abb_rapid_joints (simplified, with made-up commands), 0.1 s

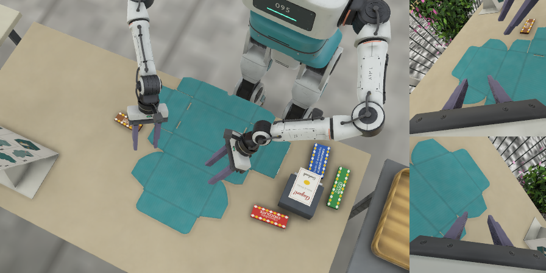R joints 90 40 -106 82 71 -51 4, 659 -237 887, 50 6 -86, 65 -68 33, 60. L joints 83 28 -103 89 52 -37 27, 628 15 885, 57 -42 -71, -74 -63 -22, 60. Torso joints 368. Base. Camera 912 286 2275, -26 -24 -94, -52 85 -7
T_ROB_R: MoveAbsJ [90.4,40.3,-105.7,81.9,70.8,-51.1,3.6], v10, fine, tool0;
T_ROB_R: g_MoveTo 59.7;
T_ROB_L: MoveAbsJ [83.1,27.8,-102.7,88.8,52.5,-36.7,27.2], v10, fine, tool0;
T_ROB_L: g_MoveTo 59.8;
Set_torso [367.8];
Set_base [0.0,0.0,0.0];

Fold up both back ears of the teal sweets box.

T_ROB_R: MoveAbsJ [90.2,37.5,-102.4,72.6,85.0,-65.5,11.6], v400, fine, tool0;
T_ROB_L: MoveAbsJ [85.1,24.3,-100.3,82.4,70.0,-52.2,34.6], v300, fine, tool0;
Set_torso [370.1];
